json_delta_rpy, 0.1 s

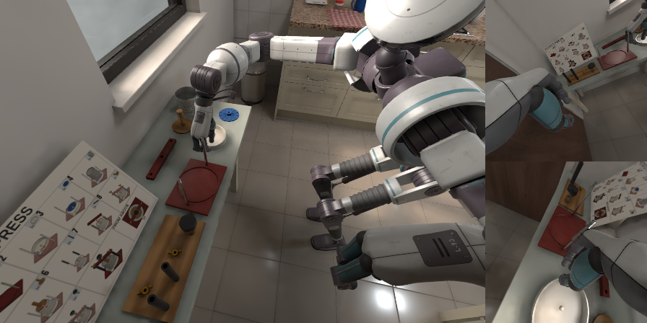R 720 11 62, -8 -20 -98, 38 90 -21, 20, tips 21 38 153, 30 78 155, 6 78 154. L 385 543 331, 0 0 -100, -100 0 0, 28, tips 21 -34 153, 30 -82 155, 6 -82 154. Base. Camera 587 640 715, -1 -64 -77, -100 -2 2

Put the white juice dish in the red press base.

{}
